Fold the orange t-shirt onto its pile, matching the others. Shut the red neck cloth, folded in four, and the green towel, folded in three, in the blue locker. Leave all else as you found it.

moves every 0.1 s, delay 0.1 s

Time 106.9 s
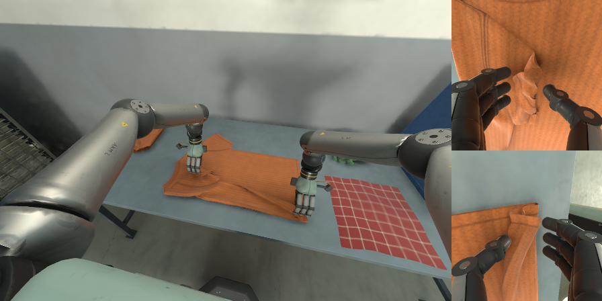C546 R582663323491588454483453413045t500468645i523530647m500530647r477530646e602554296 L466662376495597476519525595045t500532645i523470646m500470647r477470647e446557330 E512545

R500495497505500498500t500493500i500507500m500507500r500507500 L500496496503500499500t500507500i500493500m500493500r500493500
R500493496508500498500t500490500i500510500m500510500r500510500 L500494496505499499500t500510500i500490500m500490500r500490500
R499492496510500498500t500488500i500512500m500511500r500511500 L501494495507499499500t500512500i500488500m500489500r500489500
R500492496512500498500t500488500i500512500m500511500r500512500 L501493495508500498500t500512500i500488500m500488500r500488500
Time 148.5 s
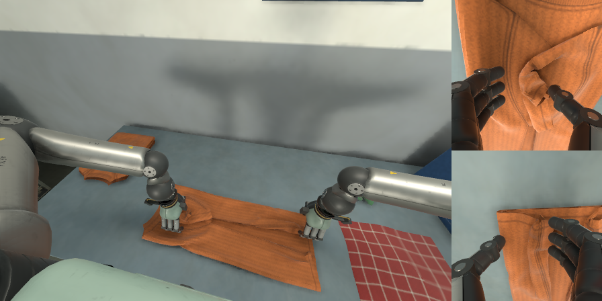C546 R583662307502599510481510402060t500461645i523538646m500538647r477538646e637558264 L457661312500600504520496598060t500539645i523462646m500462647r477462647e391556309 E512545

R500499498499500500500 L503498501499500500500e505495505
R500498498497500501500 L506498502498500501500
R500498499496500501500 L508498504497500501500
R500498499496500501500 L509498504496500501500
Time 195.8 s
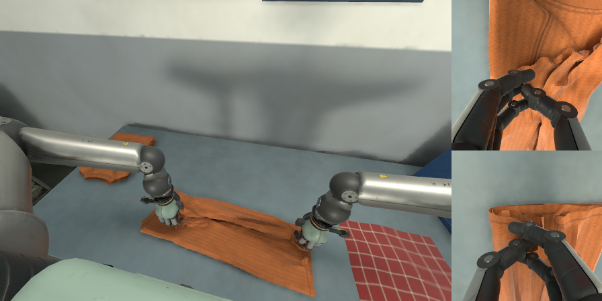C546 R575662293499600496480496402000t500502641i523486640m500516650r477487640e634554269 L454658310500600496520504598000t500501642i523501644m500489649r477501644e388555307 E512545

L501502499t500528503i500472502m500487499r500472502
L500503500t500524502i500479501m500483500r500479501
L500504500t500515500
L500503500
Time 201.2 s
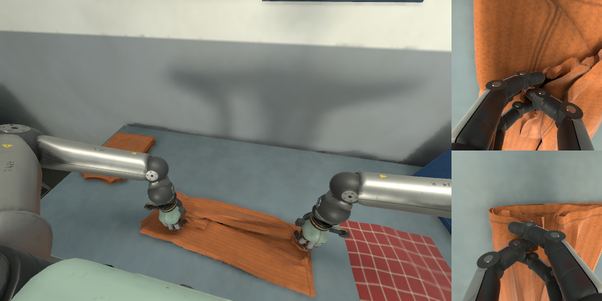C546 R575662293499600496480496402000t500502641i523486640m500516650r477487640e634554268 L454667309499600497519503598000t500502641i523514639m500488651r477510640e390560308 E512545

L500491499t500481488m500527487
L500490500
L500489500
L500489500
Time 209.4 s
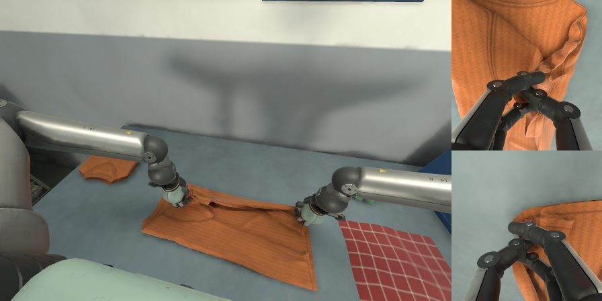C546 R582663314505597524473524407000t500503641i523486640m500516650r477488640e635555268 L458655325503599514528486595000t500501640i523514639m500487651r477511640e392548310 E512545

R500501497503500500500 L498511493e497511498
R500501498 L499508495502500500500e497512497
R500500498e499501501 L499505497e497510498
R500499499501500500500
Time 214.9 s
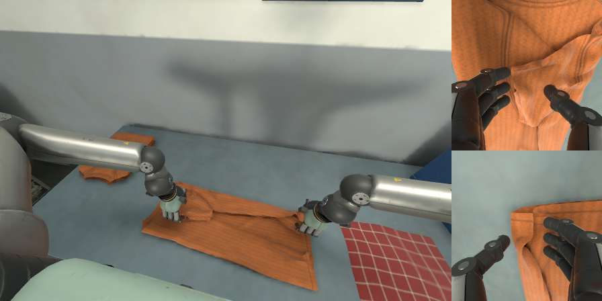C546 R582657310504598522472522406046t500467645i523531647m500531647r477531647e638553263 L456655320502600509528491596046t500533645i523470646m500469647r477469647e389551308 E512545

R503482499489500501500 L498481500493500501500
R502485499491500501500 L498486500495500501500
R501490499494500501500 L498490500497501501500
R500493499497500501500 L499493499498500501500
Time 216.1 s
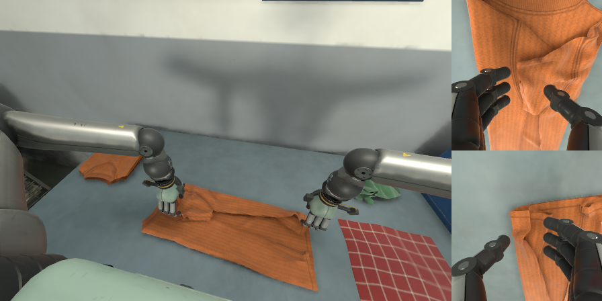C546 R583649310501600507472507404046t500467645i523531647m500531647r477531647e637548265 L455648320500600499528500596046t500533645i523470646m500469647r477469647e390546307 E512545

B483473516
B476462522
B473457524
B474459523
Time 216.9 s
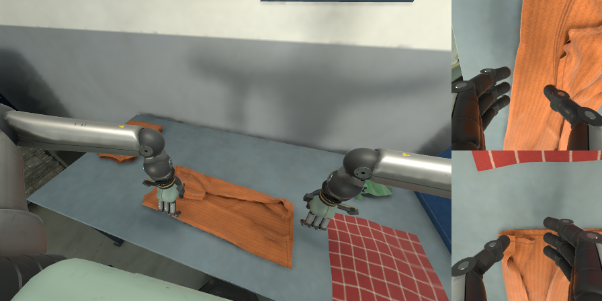C545 R582650311501600507472507404046t500467645i523531647m500531647r477531647e634548267 L455648321500600500528500596046t500533645i523470646m500469647r477469647e388546310 E512545

hold
hold
hold
hold
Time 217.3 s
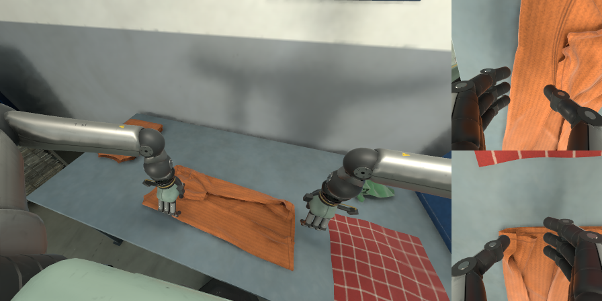C546 R583649310501600507472507404046t500467645i523531647m500531647r477531647e637548265 L455648320500600500528500596046t500533645i523470646m500469647r477469647e390546308 E512545

hold
hold
hold
hold
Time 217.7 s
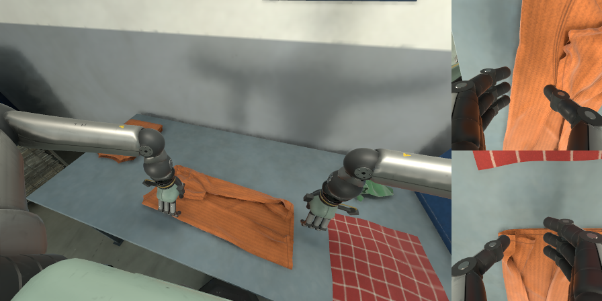C546 R583649310501600507472507404046t500467645i523531647m500531647r477531647e636548265 L455648321500600500528500596046t500533645i523470646m500469647r477469647e390546308 E512545

R500499500500498500500t500499500i500501500m500501500r500501500 L506498497500498500500i500498500m500499500r500499500
R500498501500495500500 L514497495500495500500
R499498502499492500500 L522496494500492500500
R499498504499489500500 L529496492500489500500
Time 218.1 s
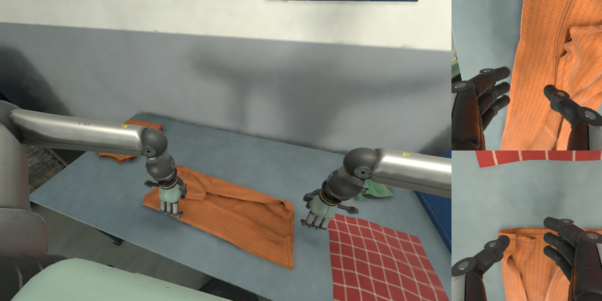C546 R583649311501600507477507403047t500467645i523532647m500532647r477531647e636548266 L459648320500600500523500597047t500533645i523468646m500469647r477469647e395546312 E512545

R498498505499487500500 L535495490500487500500
R498498505499485499500 L539495489500485500500
R497498506499484499500 L542495488500484500500e544496523
R497498505499484500500 L541496487499484500500e543496520
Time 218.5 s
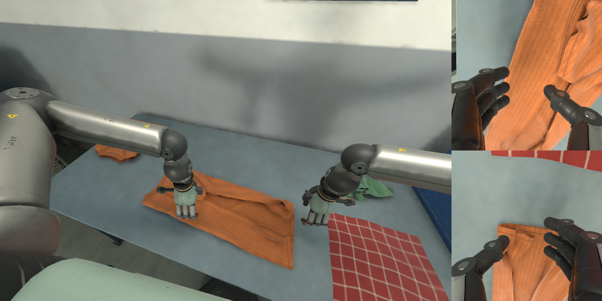C546 R582648313500600504501504400047t500467645i523532647m500532647r477532647e634547268 L477645315499600500499500600047t500533645i523468646m500469647r477468647e411544322 E512545

R497498505499484500500 L542496486499484499500e546499516
R496499505499484500500 L541498486500484499500e547494513
R495499505498484500500 L539498487500484500500e549488510
R496498506499484499500 L538498488500484500500e547494507
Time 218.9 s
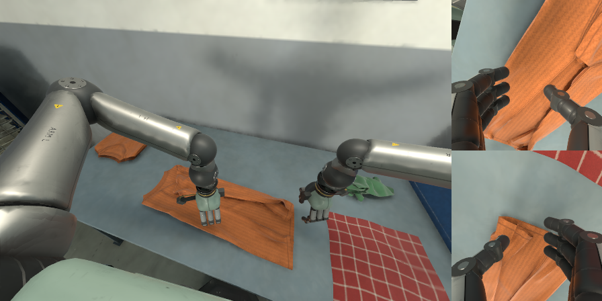C546 R580648316499600503522503403047t500467645i523532647m500532647r477532647e631545271 L493644310500600500478500598047t500533645i523468646m500468647r477468647e432541328 E512545

R496499505499484499500 L539499487500483499500e543502505
R495499505499484500500 L537499487499484499500
R494499505499483500500 L538499486499484499500
R494500504499484499500 L537500486500484500500
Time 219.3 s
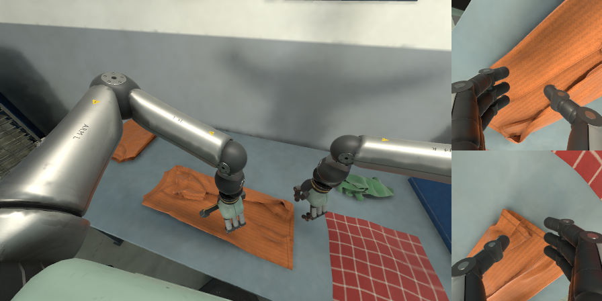C546 R578648319500600500549500413047t500467645i523532647m500532647r477532647e629545274 L513645305500600500452500588047t500533645i523468646m500468647r477468647e451543329 E512545

R494500504499484499500 L537501485500484500500e540503497
R494500504500484499500 L535502485499484499500e538494493
R494501504500484499500 L535503483499484499500e537497492
R494502503500484499500 L533504482499484499500e534508492
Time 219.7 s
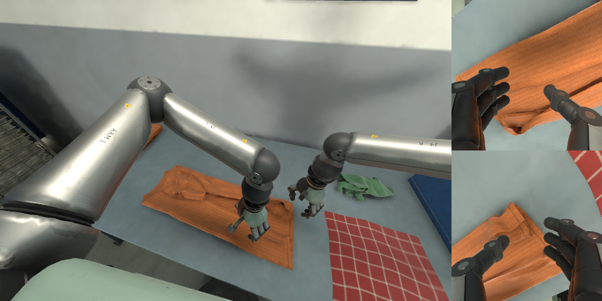C546 R576649321501600499569499427047t500467645i523532647m500532647r477532647e625544278 L529645298500600499432501573047t500533645i523468646m500468647r477468647e469542327 E512545

R493502504500484499500 L533505482499484499500e530512493
R492503504499484499500 L532507481500484499500e532514490
R492503504499484499500 L532508480500484499500e531514489
R493503503500485500500 L531507480500484498500e528513488
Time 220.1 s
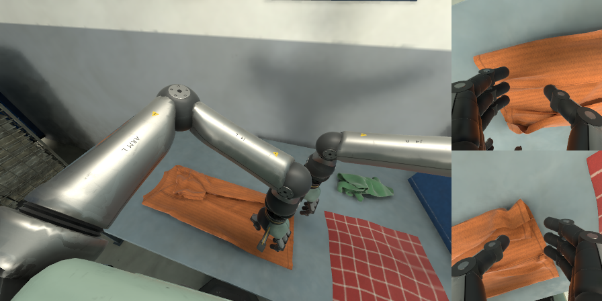C546 R574650323502600499583497444047t500467645i523532647m500532647r477532647e621543282 L542648291501600499418502557047t500533645i523468646m500468647r477468647e483548322 E512545

R494502502500486500500e493497506 L527506482500486499500
R495502502500489499500 L521505485499489499500
R495500502500492499500 L514504490499492499500
R496501500499495500500 L508503494500495499500
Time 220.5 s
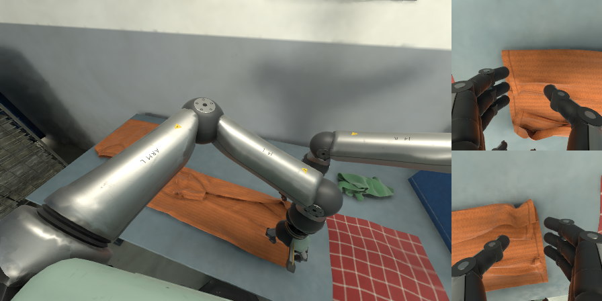C546 R571652324503600499592497461047t500467645i523532647m500532647r477532647e618543285 L553651284503600498408503539047t500533645i523468646m500468647r477468647e492552318 E512545

R498500500500498500500 L503500497
L500500498
R499499499 L499500499500500500500
hold
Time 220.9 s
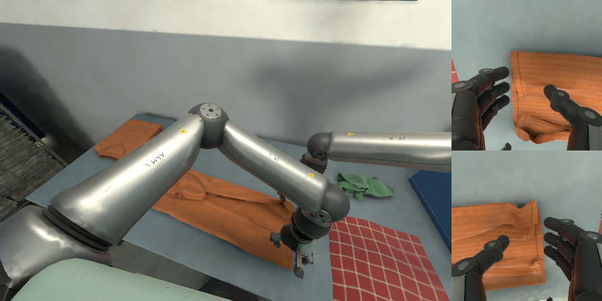C546 R571652324503600499593497463047t500467645i523532647m500532647r477532647e618543284 L555652283503600499407503536047t500533645i523468646m500468647r477468647e493552317 E512545

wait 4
L498499499
R498498499
hold
hold
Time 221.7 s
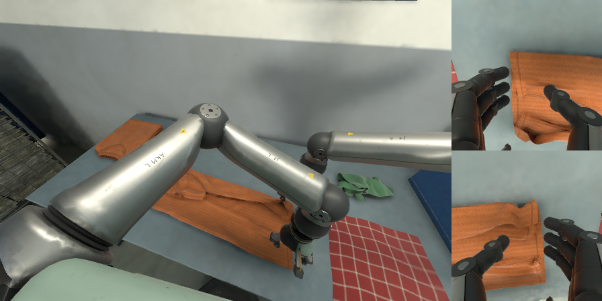C546 R571652324503600499593497463047t500467645i523532647m500532647r477532647e618543284 L555652283503600499407503537047t500533645i523468646m500468647r477468647e493552317 E512545

hold
R498501500t500498500i500502500m500502500r500502500 L498501500t500503500i500498500m500498500r500498500
R497504500 L498503499
R496507501r500502500 L498505499m500498500r500498500
R495509501 L497508499
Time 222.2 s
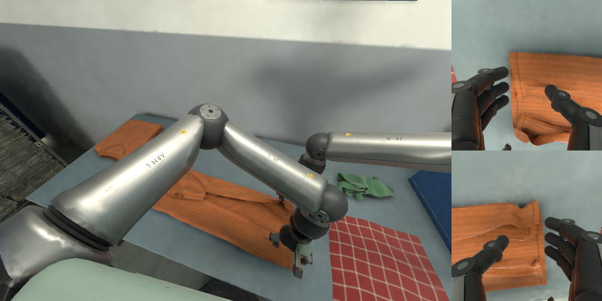C546 R570653325503600499593497463050t500465645i523533647m500533647r477533647e617544286 L555653283503600499407503537051t500535645i523466646m500467647r477467646e493553317 E512545

R494511501 L496511499
R494512502 L497512499
R495513501 L498513499
R497513500 L498514499
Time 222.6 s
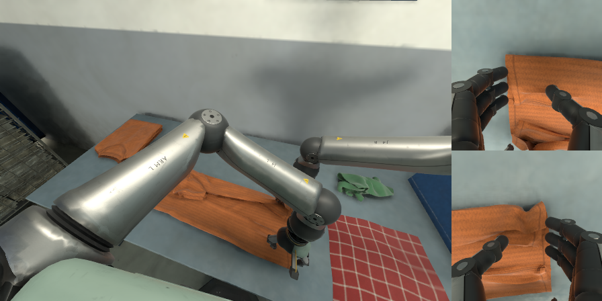C546 R568660326503600499593497463051t500465645i523534647m500533647r477533647e615547288 L554660283503600499407503537051t500536645i523466646m500467647r477466646e493557317 E512545

R498513500 L498514499
R499512499 L499513499
R499510499 L499512499
R499508499 L499510499
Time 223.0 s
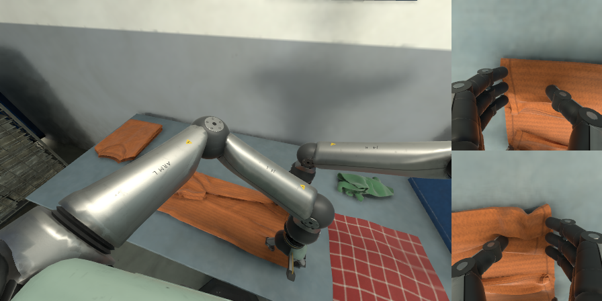C546 R568665326503600499593497463051t500465645i523534647m500533647r477534647e614551289 L554666283503600499407503537051t500536645i523466646m500467647r477466646e494561316 E512545

R499505499 L499507499
R499502500 L499504499
R499501500
R499500499
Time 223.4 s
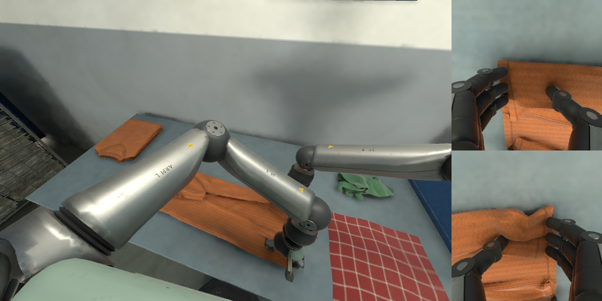C546 R568667326503600499593497463051t500465645i523534647m500533647r477534647e613552289 L553667283503600499407503537051t500536645i523466646m500467647r477466646e494563316 E512545

hold
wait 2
R499500499 L499501500
R499501499 L499502500
L499502499
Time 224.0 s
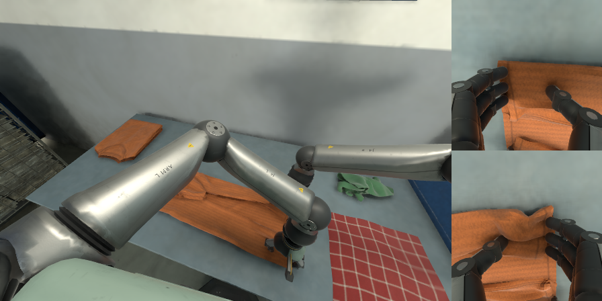C546 R568667326503600499593497463051t500465645i523534647m500533647r477534647e614553289 L554668283503600499407503537051t500536645i523466646m500467647r477466646e494563316 E512545

R499500499 L499502499
R499501499 L499502499
L499502499
L499502499
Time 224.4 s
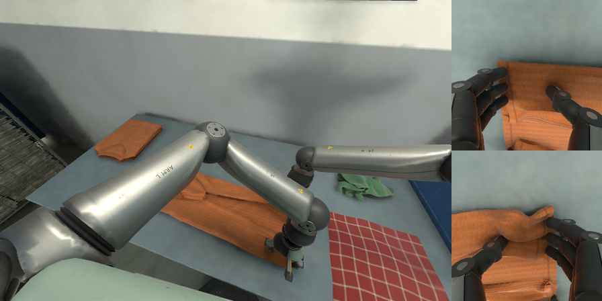C546 R568668326503600499593497463051t500465645i523534647m500533647r477534647e613553289 L554669283503600499407503537052t500536645i523466646m500467647r477466646e494564316 E512545

R499501499
Rt500499500 L499502499
Lm500499500
R499501500 Lt500499501
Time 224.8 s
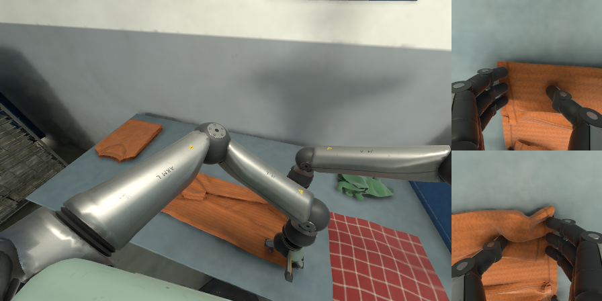C546 R568668326503600499593497463051t500465645i523534647m500533647r477534647e613553289 L554669283503600499407503537052t500536644i523466646m500467647r477466646e495564316 E512545

Lr500499500
Rt500499501
R500501499
hold
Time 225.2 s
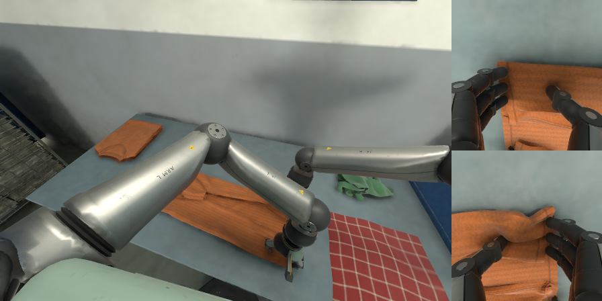C546 R568668326503600499593497463051t500465645i523534647m500533647r477534647e614554289 L554669283503600499407503537052t500536645i523466646m500466646r477466646e495564316 E512545

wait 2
Rt500501500i500498500m500498500r500498500 Lt500498500i500501500m500501500r500501500
Rt500505500i500495500m500495500r500495500 Lt500495500i500505500m500505500r500505500
hold
Rt500505500i500495500m500495500r500495500 Lt500495500m500505500r500505500
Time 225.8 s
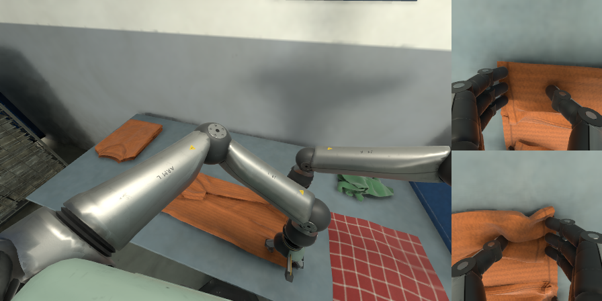C546 R568668326503600499593497463047t500466645i523531647m500531647r477531647e614554289 L554669283503600499407503537049t500535645i523468646m500468647r477468646e495564316 E512545

Rt500506500i500495500m500495500r500495500 Lt500495500i500504500m500505500r500505500
R500502499i500495500m500495500r500495500 Lt500495500i500504500m500505500r500505500
Rt500506500i500495500m500495500r500495500 Lt500495500i500504500m500505500r500505500
Rt500506500i500495500m500495500r500495500 Lt500495500i500504500m500505500r500505500
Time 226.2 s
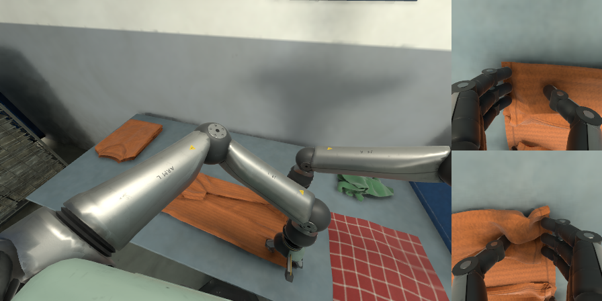C546 R568668326502600499593497463037t500470645i523525647m500525647r477525647e614554289 L554669283503600499407503537039t500531645i523473646m500474646r477474646e495564316 E512545

Rt500506500i500495500m500495500r500495500 Lt500495500i500504500m500505500r500505500
Rt500506500i500495500m500495500r500495500 Lt500495500i500504500m500505500r500505500
Rt500506500i500495500m500495500r500495500 Lt500495500i500504500m500505500r500505500
Rt500506500i500495500m500495500r500495500 Lt500495500i500504500m500505500r500505500
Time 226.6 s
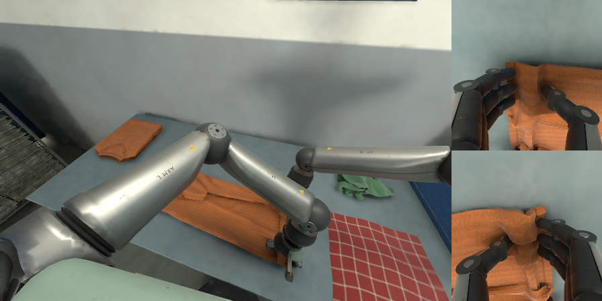C546 R568668326502600499593497463026t500475645i523520647m500519647r477520647e614554289 L554669283503600499407503537030t500527645i523478646m500479647r477479646e495564316 E512545

Rt500506500i500495500m500495500r500495500 Lt500495500i500504500m500505500r500505500
R500501498t500506500i500495500m500495500r500495500 Lt500495500i500504500m500505500r500505500
Rt500506500i500495500m500494500r500495500 Lt500495500i500504500m500505500r500505500
R500502499t500506500i500494500m500494500r500494500 Lt500495500i500504500m500505500r500505500
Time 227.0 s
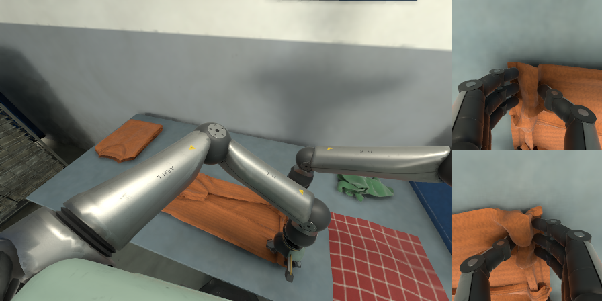C546 R568668326503600499593497463018t500479646i523515647m500515647r477516647e614554289 L554669283503600499407503537022t500523645i523482646m500483647r477484647e495564316 E512545

Rt500507500i500494500m500494500r500494500 Lt500495500i500504500m500506500r500505500
Rt500507499i500494499m500494499r500494499 Lt500495500i500504500m500506500r500505500
Rt500502499i500494499m500493499r500493499 Lt500495500i500504501m500506500r500505500
R500502498i500494500m500493499r500494499 Lt500494500i500504500m500507499r500505500
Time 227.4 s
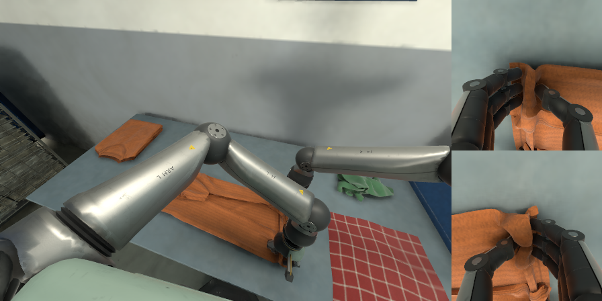C546 R568668326503600499593497463008t500484646i523508646m500510647r477510647e614554289 L554669283503600499407503537013t500519645i523486647m500488647r477489647e495564316 E512545

Rr500494499 Lt500499500i500505500m500507499r500506500
Ri500495500m500494500r500494500 Li500506500m500507499r500506500
Ri500494500m500493500r500494500 Lm500507499r500506499
Rm500493499r500494499 Li500506500m500507499r500507499
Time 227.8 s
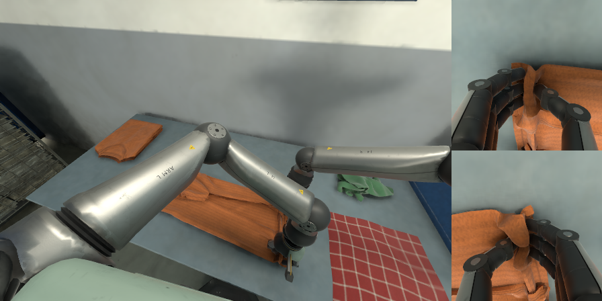C546 R568668326503600499593497463007t500482645i523504647m500506648r477506647e614554289 L554669283503600499407503537010t500519646i523491647m500492648r477493647e495564316 E512545

Rt500508497i500496498m500495497r500496498 Li500506499m500508498
Rt500520492i500491495m500490494r500491495 Li500506500m500503499
R498500499t500529485i500486492m500485491r500486492 L497500500t500495498i500503499m500505498
R499497499t500530484i500486492m500483491r500485492 L497498500t500483493i500507496m500510495r500508496
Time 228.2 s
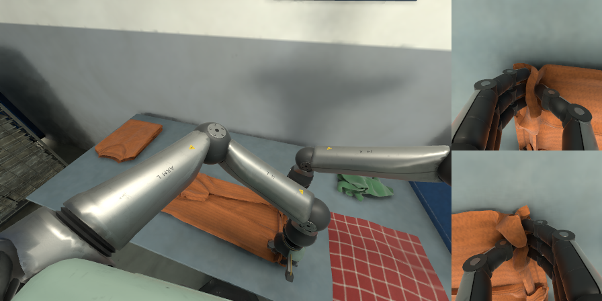C546 R568668326503600499593497463004t500483645i523500646m500505647r477503646e613553289 L554669283503600499407503537008t500520646i523496647m500494648r477498647e494564316 E512545

R499494499 L498495500t500473487i500512493m500516492r500513493
R499490499 L499490499t500470484i500514492m500517491r500515491
R498487500500500499500 L498487499t500472485r500513493
R497485500 L497486499i500510495r500511494
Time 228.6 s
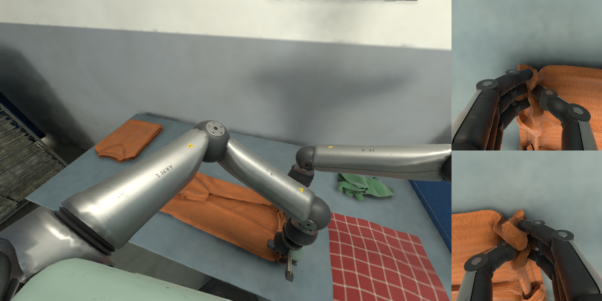C546 R568665326503600499593496463003t500485644i523496644m500507647r477501646e614551289 L553665283503600499407503537004t500516644i523501644m500494647r477503644e493561316 E512545

R495485501i500491495 L495486500
R493486502 L493486502
R492487503 L492487502t500474486
R491488503 L491489502
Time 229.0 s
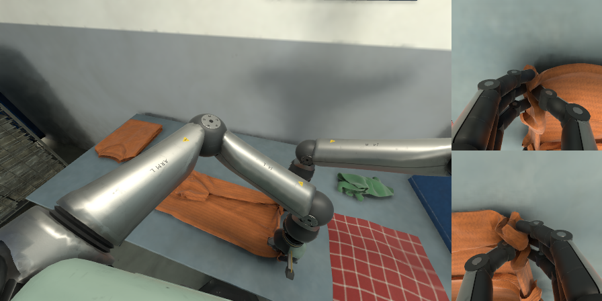C546 R566659327504600499593496463003t500486644i523495643m500507647r477501645e613548289 L551660284503600499407503537004t500515644i523502644m500494647r477503644e491558318 E512545

R491490502 L491491502
R492492502 L492492502
R494494502 L494494501
R496496501 L495497501
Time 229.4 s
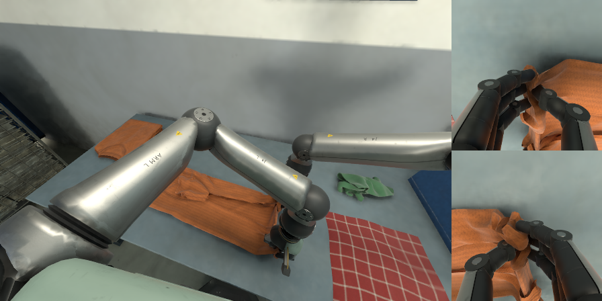C546 R563655328504600499593496464003t500486644i523495643m500507647r477501645e611546290 L548656285503600499407503537004t500515644i523502644m500494647r477503644e488556320 E512545

R497498500
L499499499
hold
hold
